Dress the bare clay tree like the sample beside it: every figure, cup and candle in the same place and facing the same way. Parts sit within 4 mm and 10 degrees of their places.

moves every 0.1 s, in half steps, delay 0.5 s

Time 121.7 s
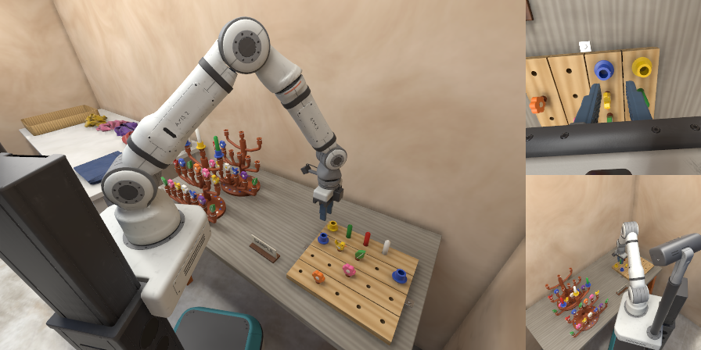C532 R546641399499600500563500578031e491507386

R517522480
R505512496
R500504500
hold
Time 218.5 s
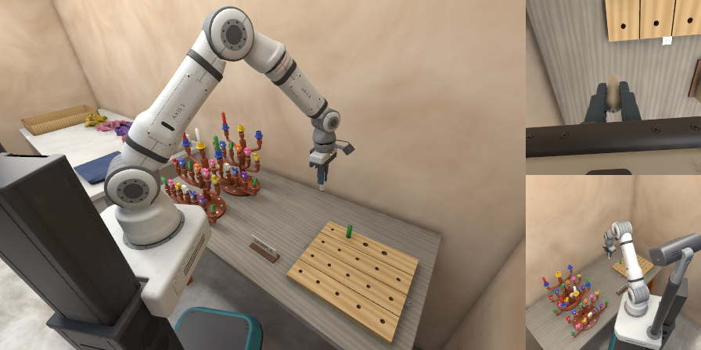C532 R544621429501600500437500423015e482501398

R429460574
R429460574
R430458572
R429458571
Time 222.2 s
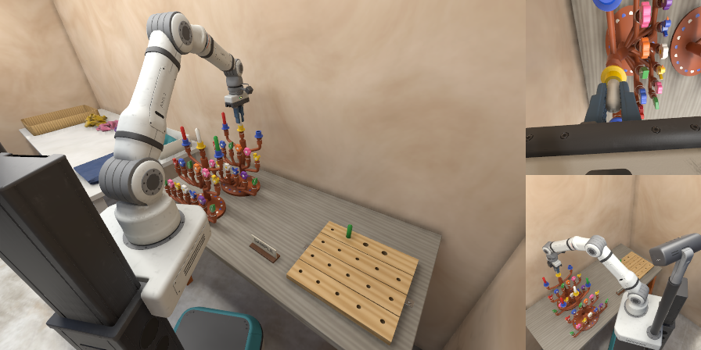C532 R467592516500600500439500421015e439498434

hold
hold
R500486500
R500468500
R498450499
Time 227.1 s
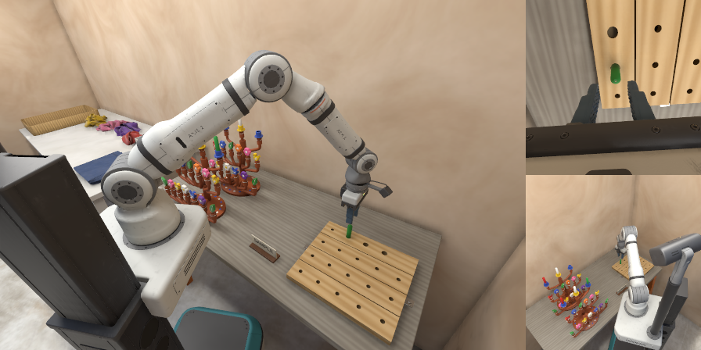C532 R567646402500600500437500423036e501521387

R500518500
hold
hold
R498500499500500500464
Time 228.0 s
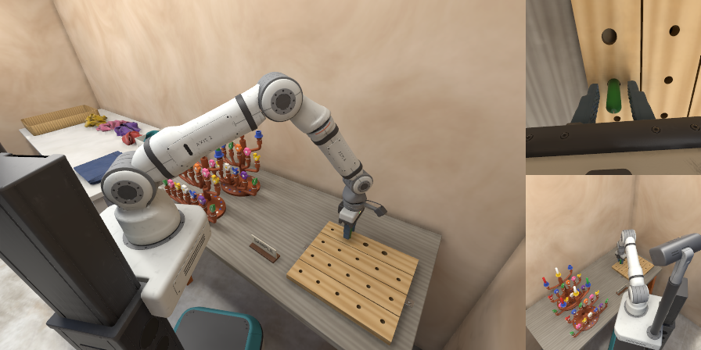C532 R566664401500600500436500423036e507533388

hold
hold
R500494500
R500474500
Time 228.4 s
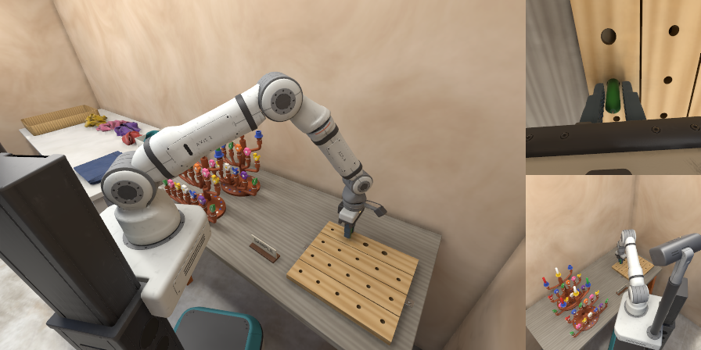C532 R566664401500600500436500423018e507533388

R498452503
R488436516
R474434533
R457438553
R445444567
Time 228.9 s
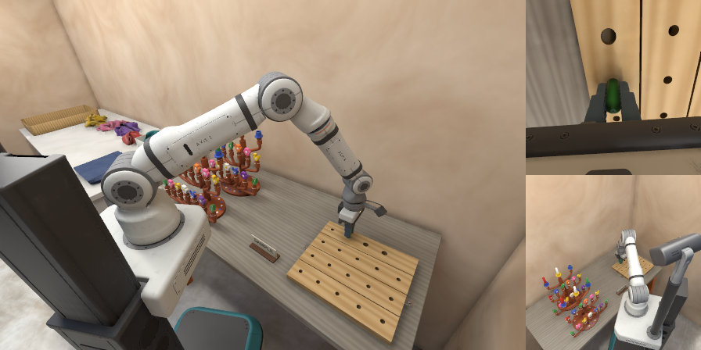C532 R566664401500600500436500423015e507533388

R441448574
R443448575
R444446573502498501500
R443444570
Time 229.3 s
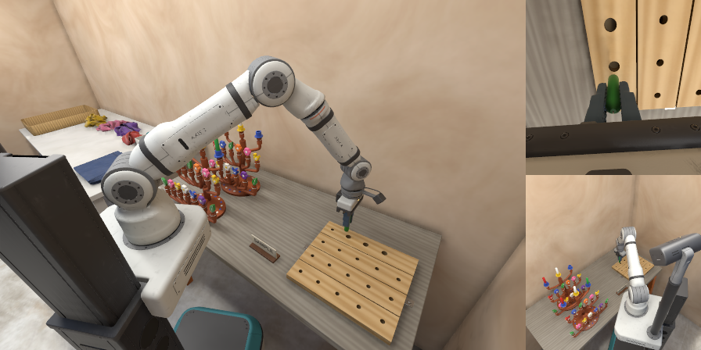C532 R563651404500600500436500423015e502523390

R443444570
R443444570
R442444572
R442444572
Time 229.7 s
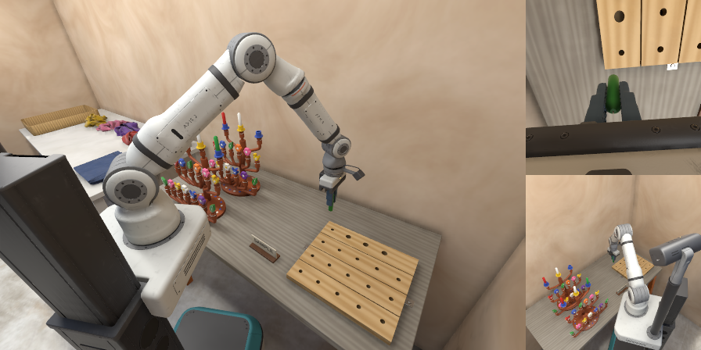C532 R551639420500600499436500423015e492511397

R444446573
R443446570500498500500
R443446570
R443444570
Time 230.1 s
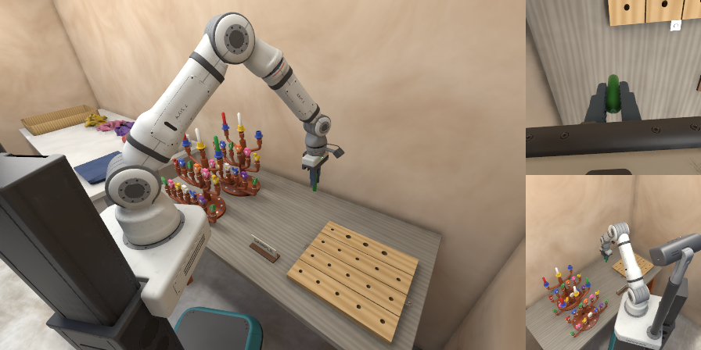C532 R539627436500600500437500423015e480502404

R444444573
R444446573
R442446572
R442448572502498501500
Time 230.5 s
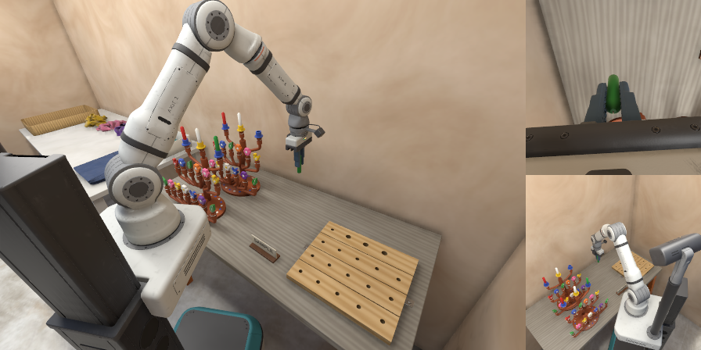C532 R526615451501600500437500422015e469495408

R444446573
R445444572
R443444570
R446444570
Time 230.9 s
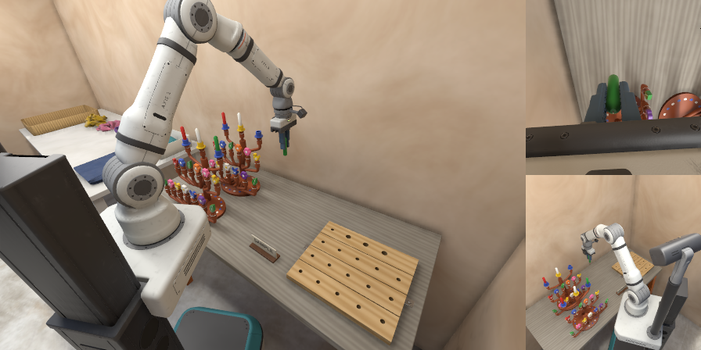C532 R514603467501600499437500422015e459491412

R450452563
R457466553
R472488537
R485506519
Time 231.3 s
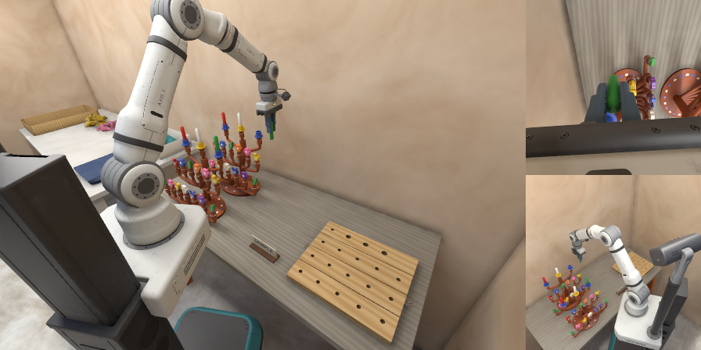C532 R501591483501600500438500421015e451489416

R496508507
hold
R500500500
hold
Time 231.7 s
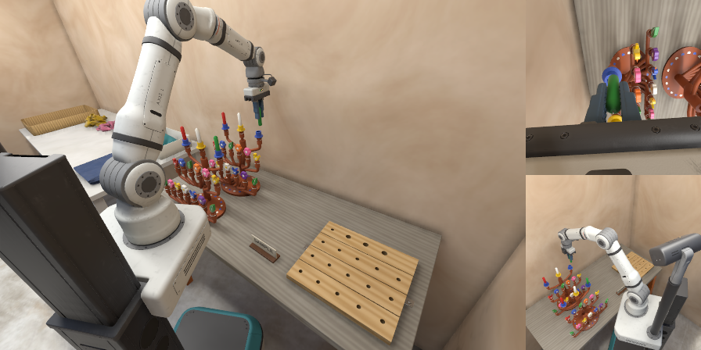C532 R490581497501600500438500421015e446490420

R500502500
R500514500
R501528498
R501532498
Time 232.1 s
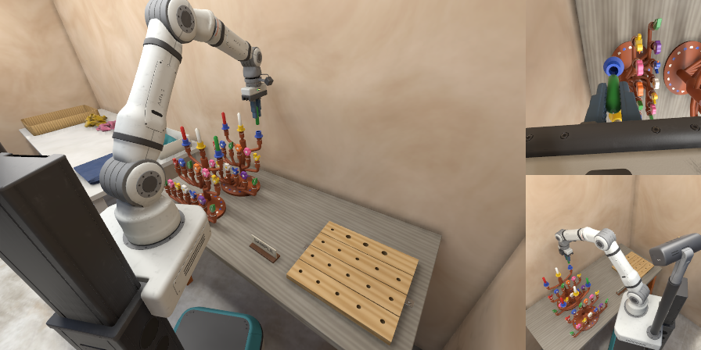C532 R488582500500600500438500421015e445491422

R498528499
R498526499
R500526500
R502528501
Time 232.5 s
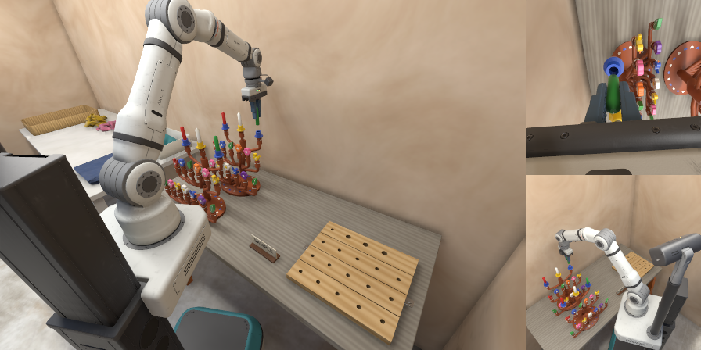C532 R488583500500600500438500421015e446491422

R500528500
R498518499
hold
R500500500
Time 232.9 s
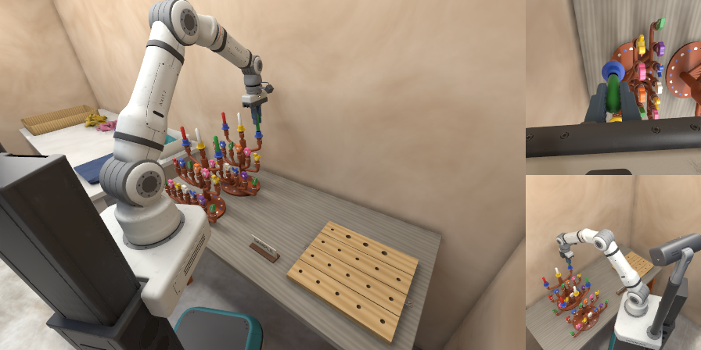C532 R488590499500600500438500421015e446493424

hold
R500500500500500500516
hold
hold
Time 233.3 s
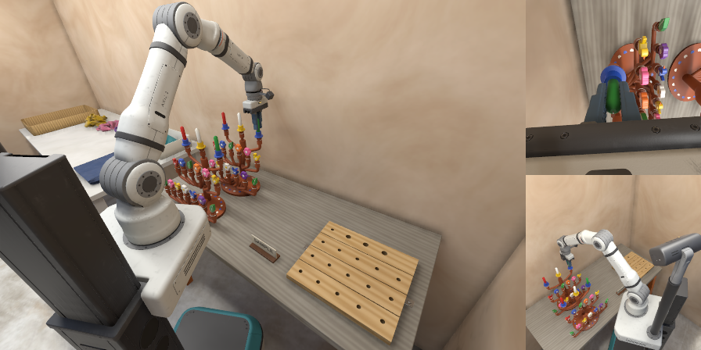C532 R488595499500600500438500421015e447494426

hold
R500496500
R500478500
R500458500
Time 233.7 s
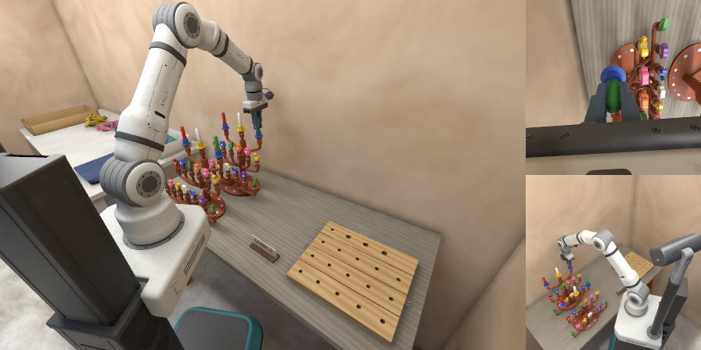C532 R488595499500600500438500421015e447494426

R501444498
R500438496499500502529
R509434487499502502500
R518438471500506500500
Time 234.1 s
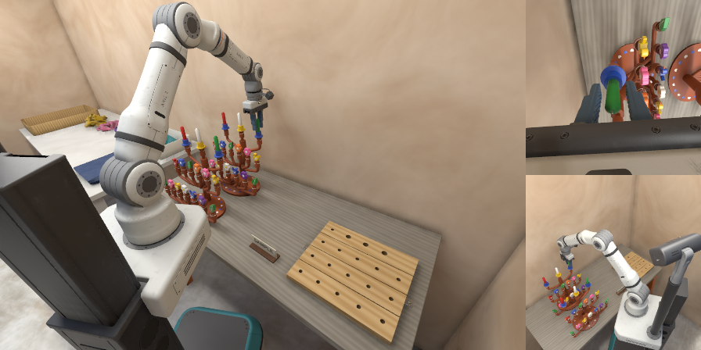C532 R488595500500600500438500421031e447494426

R532452447500512500500
R546468425500518500500
R554480416500520500500
R555488414500520500500
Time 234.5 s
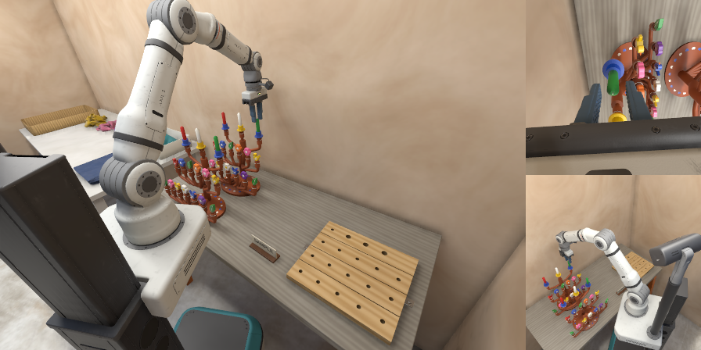C532 R488584499500600500438500421031e446491422

R555494414500520500500
R555498414500520500500
R555498414498520499500
R554498416498520499500
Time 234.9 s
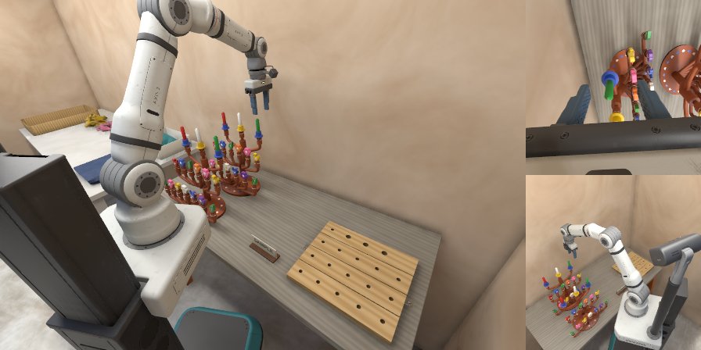C532 R495573489500600500432500427060e446486414

R550498422500518500500
R542500430500516500500
R530500450498512499500
R518500471498506499500
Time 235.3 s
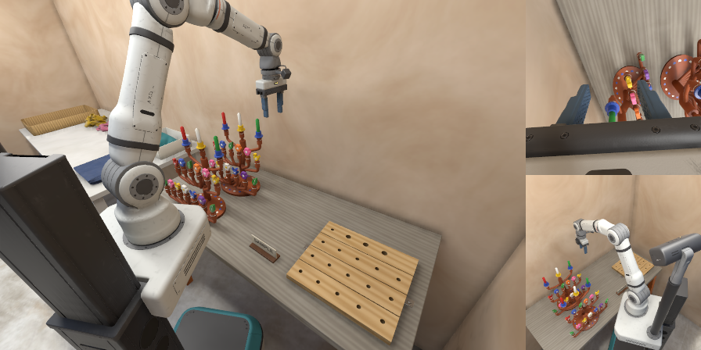C532 R507571470500600501421500438060e447482403

R508500488
hold
hold
hold
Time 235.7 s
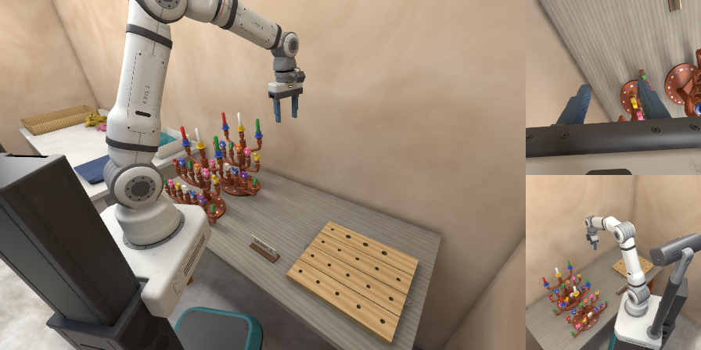C532 R518571453500600501413500450060e449481396

hold
hold
R500500500500502500500
hold
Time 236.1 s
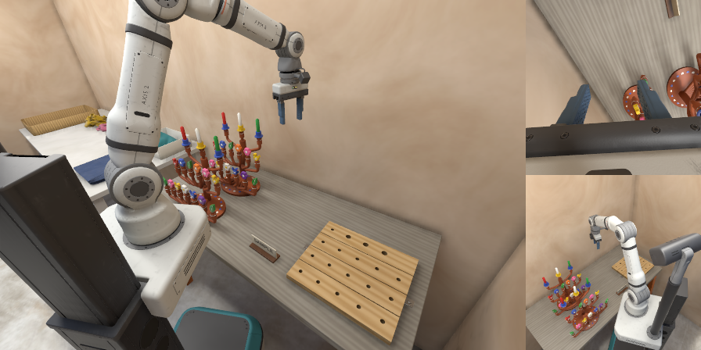C532 R520571449500600500412500452060e450480395

hold
hold
hold
hold
hold
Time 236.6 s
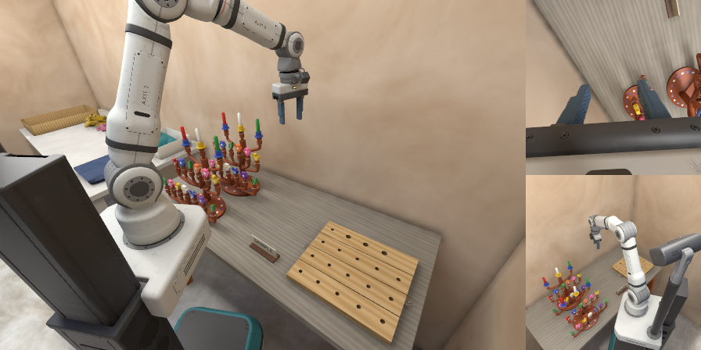C532 R520571449500600500412500453060e450480395

hold
hold
hold
hold
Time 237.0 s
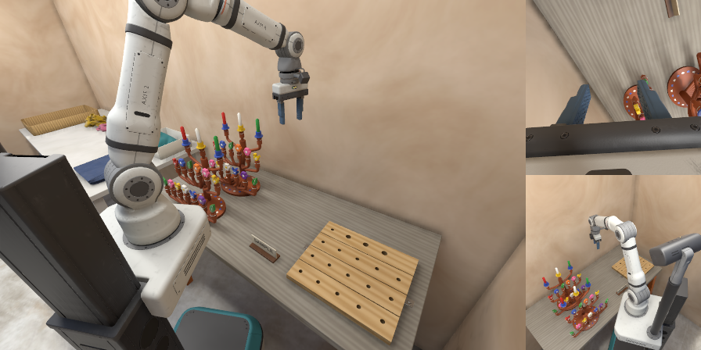C532 R520571449500600500412500453060e450480395

hold
hold
hold
hold
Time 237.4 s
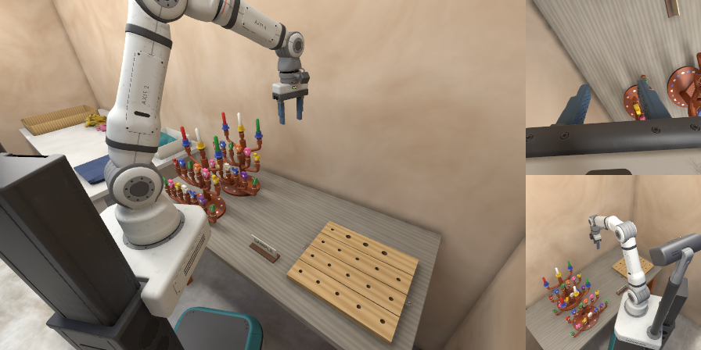C532 R520571449500600500412500453060e450480395

done
